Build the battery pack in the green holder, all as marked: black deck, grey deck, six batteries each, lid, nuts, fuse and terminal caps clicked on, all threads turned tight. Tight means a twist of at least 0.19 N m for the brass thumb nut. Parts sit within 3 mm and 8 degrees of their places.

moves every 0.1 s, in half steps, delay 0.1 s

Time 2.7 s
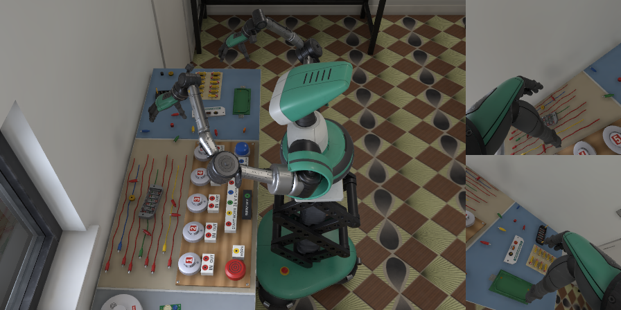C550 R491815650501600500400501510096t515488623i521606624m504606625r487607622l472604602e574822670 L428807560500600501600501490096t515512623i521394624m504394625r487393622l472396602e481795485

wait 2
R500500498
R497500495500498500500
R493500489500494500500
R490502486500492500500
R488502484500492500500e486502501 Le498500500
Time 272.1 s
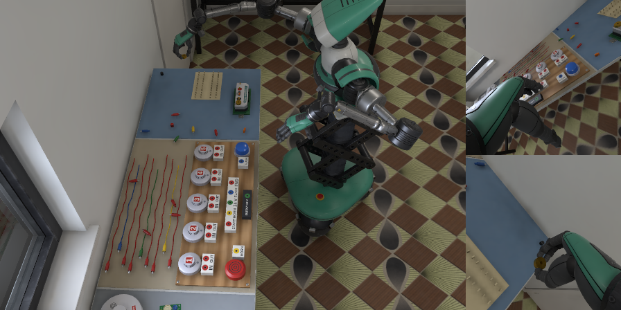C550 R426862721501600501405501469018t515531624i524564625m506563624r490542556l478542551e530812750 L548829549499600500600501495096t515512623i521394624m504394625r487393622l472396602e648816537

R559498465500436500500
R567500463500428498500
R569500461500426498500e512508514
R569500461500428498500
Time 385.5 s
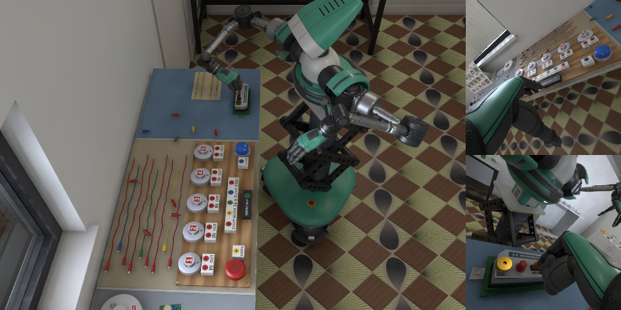C550 R494870665534594493582466454000t521544580i517548625m506544574r490540566l478539560e502823743 L555828526499600499598501521096t515512623i521394624m504394625r487393622l472396602e655816541

R499538502
Ri500498499
hold
hold
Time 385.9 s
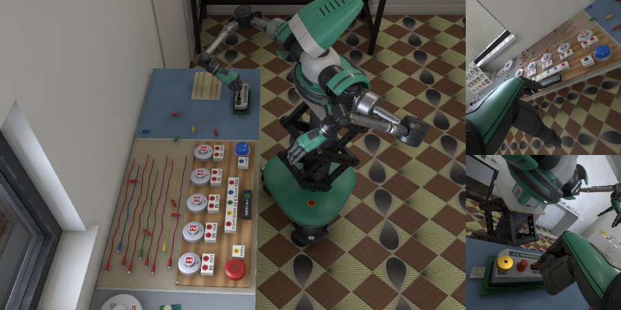C550 R494871665535593492582466454000t521544580i517550625m506544574r490540566l478539560e501823743 L556829526499600499598501521096t515512623i521394624m504394625r487393622l472396602e655816541

R500518500i500499500
R500500502i500496499
R500490516
R502482533
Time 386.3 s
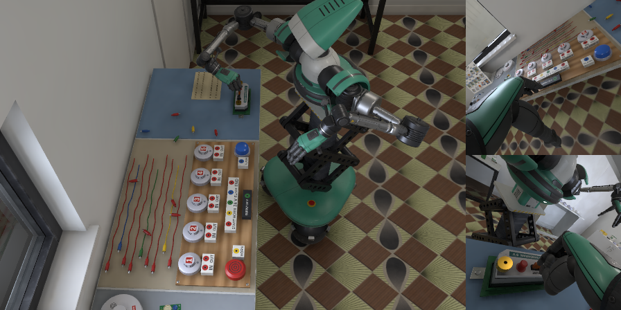C550 R494871665535594493582466454000t521544580i517549625m506544574r490540566l478539560e502823743 L555829526499600499598501521096t515512623i521394624m504394625r487393622l472396602e655816541

R502484541i500499500
R502492541i500501500
R500504527
R500510508
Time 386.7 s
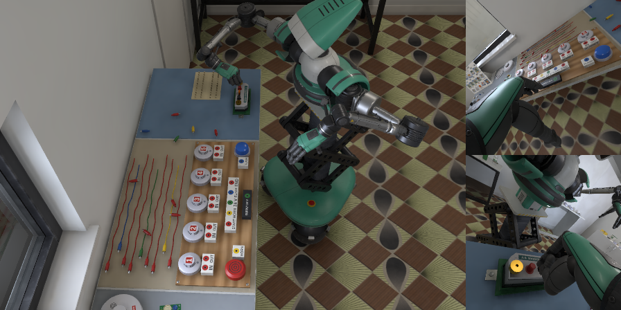C550 R494868673534594493582467453000t521544580i518546624m506544574r490540566l478539560e506822748 L555828526499600499598501521096t515512623i521394624m504394625r487393622l472396602e655816540

R500512500
R500510500
R500512500
R500514500i500502501
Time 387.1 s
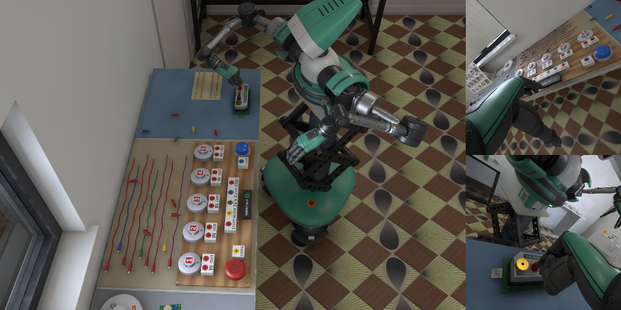C550 R494870674534594494582467453000t521544580i518545624m506544574r490540566l478539560e507823748 L555829526499600499598501521096t515512623i521394624m504394625r487393622l472396602e655816541

R500514500
R500518500
R500524502i499503501
R500526502
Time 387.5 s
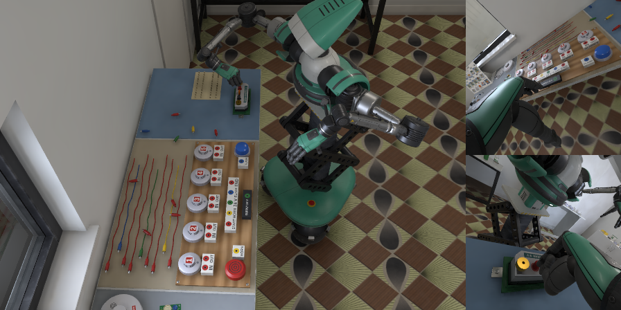C550 R494871674534594493582467454000t521544580i518546624m506544574r490540566l478539560e506823748 L555828526499600499598501521096t515512623i521394624m504394625r487393622l472396602e655816541

R500526502i499504501
hold
Ri499504501
Ri499503501
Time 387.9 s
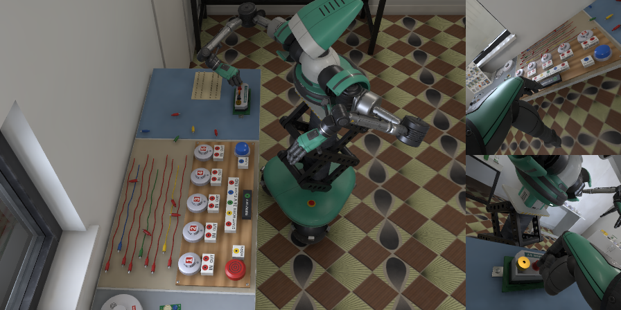C550 R494871674535594493582466454000t521544580i518546624m506544574r490540566l478539560e506823748 L555829526499600499598501521096t515512623i521394624m504394625r487393622l472396602e655816541

R502522500
R502504500
R501488496i499505501
R498480476
R497480455i499503501
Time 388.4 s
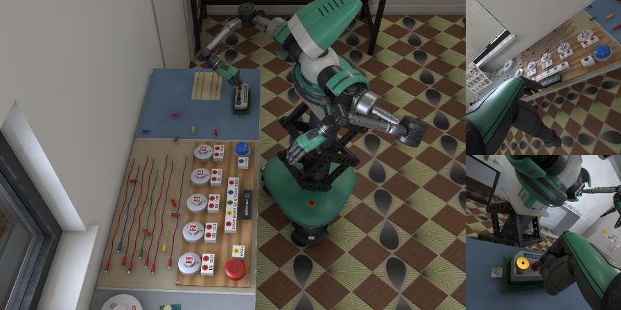C550 R493870673535594494582467453000t521544580i517547624m506544574r490540566l478539560e506823748 L555829526499600499598501521096t515512623i521394624m504394625r487393622l472396602e655816541

R498490443e467498467
R498498439i500501500e464494461
R497500443i500499500e469498464
R497502453
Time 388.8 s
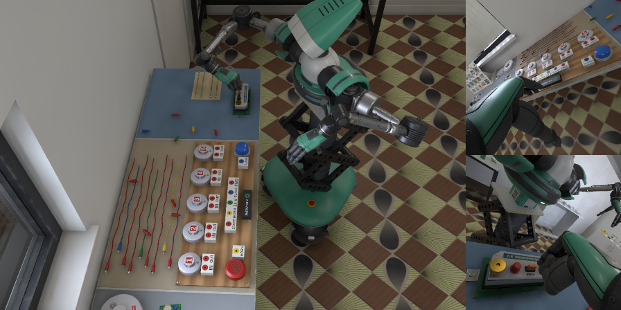C550 R493868661534594494582467454000t521544580i517548625m506544574r490540566l478539560e500822742 L555829526499600499598501521096t515512623i521394624m504394625r487393622l472396602e655816540

R497504472
R500510490
R500510500
R500510502
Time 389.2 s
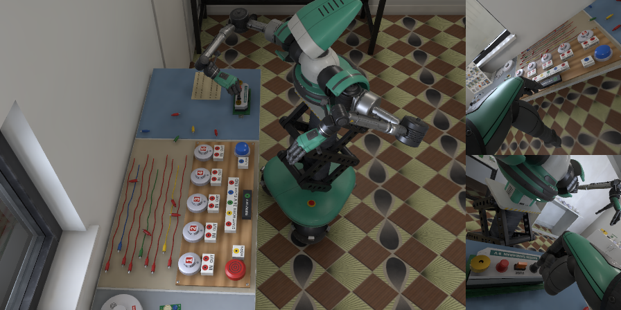C550 R493869656534594494582467454000t521544580i517548625m506544574r490540566l478539560e497823737 L555828526499600499598501521096t515512623i521394624m504394625r487393622l472396602e654816540

R500512502
R500514502
R500514500
R500518502
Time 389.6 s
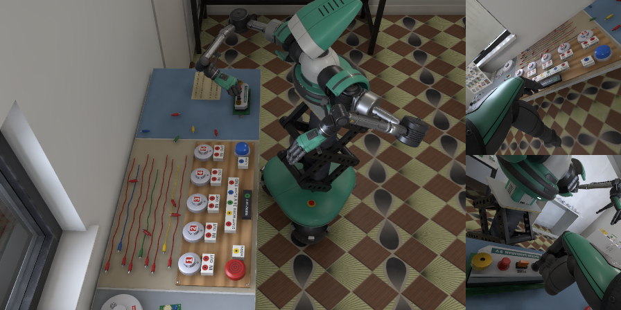C550 R493871656534594494582467454000t521544580i517548625m506544574r490540566l478539560e497824737 L555828526499600499598501521096t515512623i521394624m504394625r487393622l472396602e654816540

R500522502
R500526502
hold
hold
R500500500
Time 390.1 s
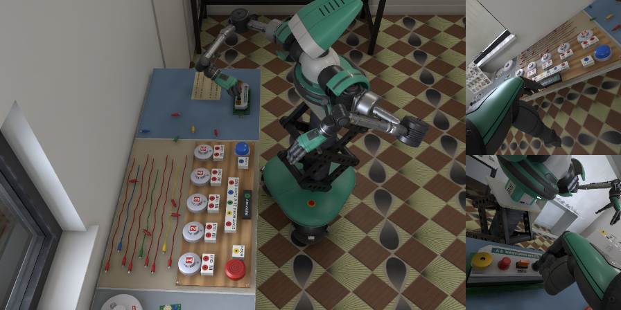C550 R493871656535594493582466454000t521544580i517548625m506544574r490540566l478539560e497824737 L556829526499600499598501521096t515512623i521394624m504394625r487393622l472396602e654816540

R500470502502502501500i500499500
R502430510503514503500
R503402520501528506500
R506408534502546508500
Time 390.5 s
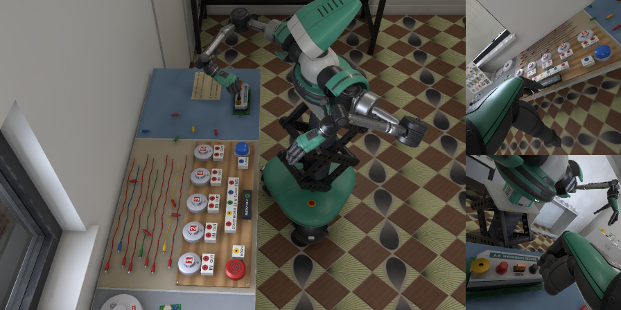C550 R492865657533594493580468450000t521544580i517547624m506544574r490540566l478539560e498823739 L555829526499600499598501521096t515512623i521394624m504394625r487393622l472396602e654816540

R508426543504558509500
R507438548506564509500
R505442546508564508500
R507444546508564508500e595504553
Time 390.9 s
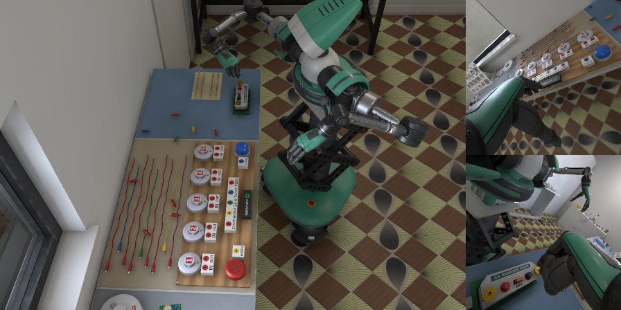C550 R493848665522596485557475422000t521544580i517547624m506544574r490540566l478539560e515819754 L555828526499600499598501521096t515512623i521394624m504394625r487393622l472396602e654816540

R508446543510562506500e588512540
R507454535507552504500
R504466526507538502500
R501482514504522501500
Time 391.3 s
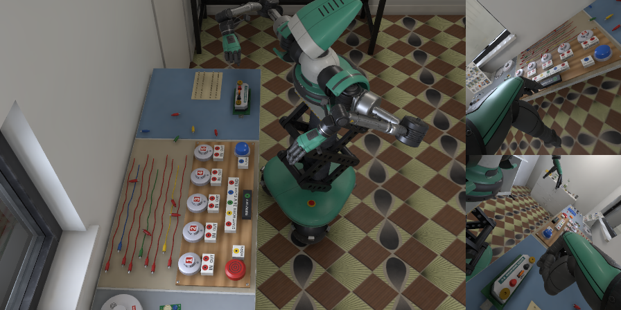C550 R494837673510598484520483404000t521544580i517547624m506544574r490540566l478539560e533821763 L555828526499600499598501521096t515512623i521394624m504394625r487393622l472396602e654816540

hold
hold
hold
Rt500500502i499504501m500499501
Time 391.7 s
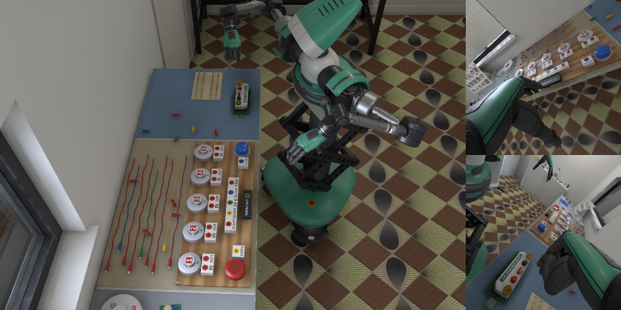C550 R494835675508599485510485402000t521544580i517547624m506544574r490540566l478539560e536821764 L555829526499600499598501521096t515512623i521394624m504394625r487393622l472396602e654816540

Rt499499515i498519504m499500511r500499505l500499501
Rt497483537i499537505m498510532r500501525l501497514
Rt495455542i503551501m498539547r498527550l499510538
Rt496448527i504543497m498559538r497554550l494543546
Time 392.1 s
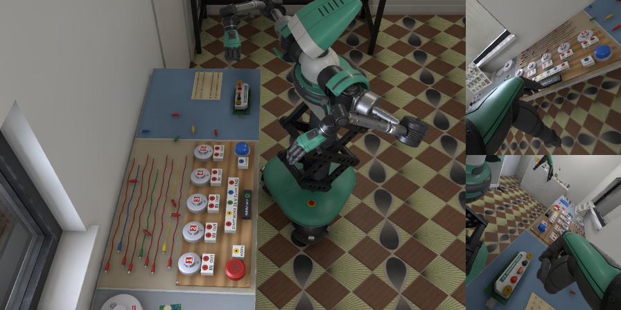C550 R494835675508599485510485402005t519538606i516569629m505547596r490539581l479536568e536821764 L555829526499600499598501521096t515512623i521394624m504394625r487393622l472396602e654816540

Rt497459507i505528495m500545520r496564529l493563529
Rt499480497m501526502r500539507l496555505
Rm500512499r501517498l500524495
Rm500508499r501507499l500510495
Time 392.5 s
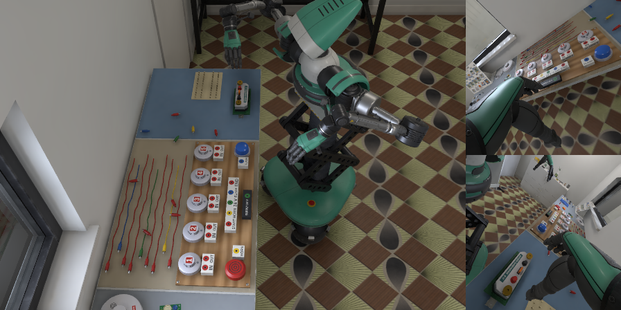C550 R494835675508599485510485402096t515489623i521605624m504600626r487601623l472598606e536821764 L555829526499600499598501521096t515512623i521394624m504394625r487393622l472396602e654816540

Rt500499500
hold
Rl500502499
hold
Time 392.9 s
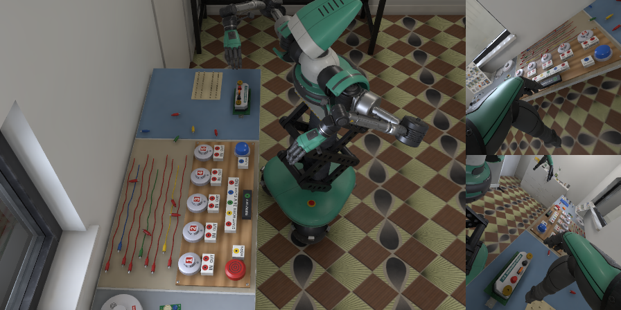C550 R494835675508599485510485402096t515487623i521606624m504606625r487607622l472604602e536821764 L555829526499600499598501521096t515512623i521394624m504394625r487393622l472396602e654816540

hold
hold
hold
hold
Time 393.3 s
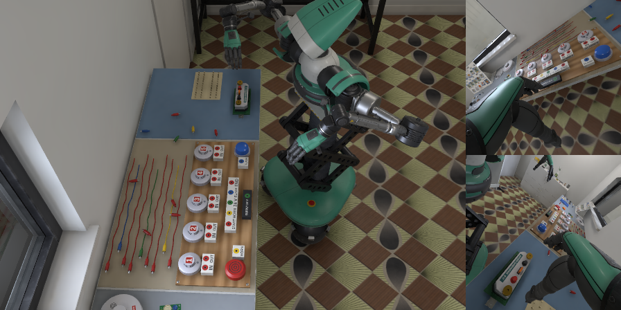C550 R494835675508599485510485402096t515488623i521606624m504606625r487607622l472605602e536821764 L555829526499600499598501521096t515512623i521394624m504394625r487393622l472396602e654816540

hold
hold
hold
hold
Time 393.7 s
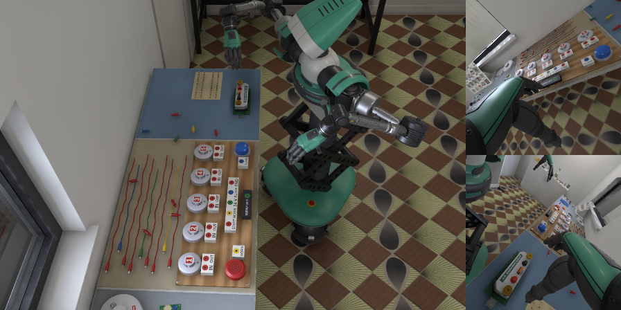C550 R494835675508599485510485402096t515488623i521606624m504606625r487607622l472605602e536821764 L555829526499600499598501521096t515512623i521394624m504394625r487393622l472396602e654816540

done
